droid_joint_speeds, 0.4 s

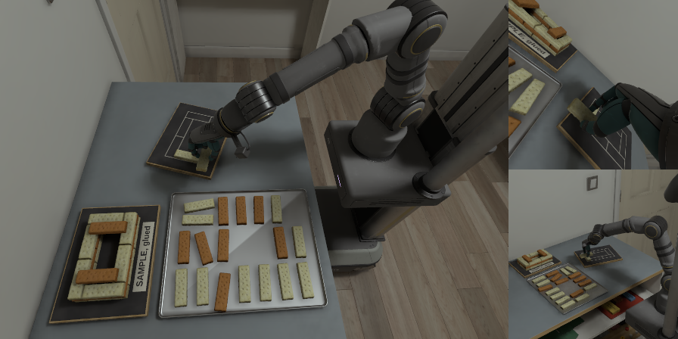R joints -23 19 -6 97 -31 32 51, 564 120 83, 4 -1 -100, 98 -19 4, 10, tips 13 24 104, 13 56 105, 6 38 53. Torso joints 469. Base. Camera 498 519 631, -8 -55 -83, -100 6 6

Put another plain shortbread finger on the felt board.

[0.25, 0.06, -0.09, 0.13, 0.08, -0.26, -0.15, 1.00, 0.000, 0.000, 0.000, 0.000, 0.000, 0.000, 0.000, 0.000, 0.000, 0.000, 0.000, 0.000, 0.000]
